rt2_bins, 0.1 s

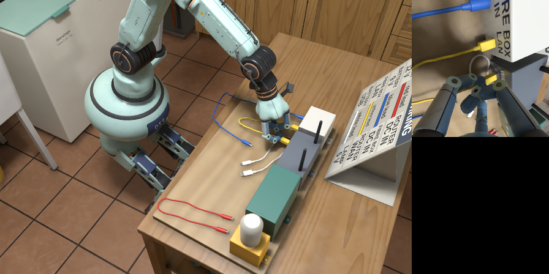R 539 -48 912, 37 -3 -93, 66 -69 29, 9, tips 0 2 138, -18 -10 95, -11 11 137. Base. Camera 767 -814 1825, -35 55 -76, 86 51 -3

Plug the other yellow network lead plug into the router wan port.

0 129 128 128 128 128 125 238 128 128 128 128 128 128 128 128 128 128 128 128
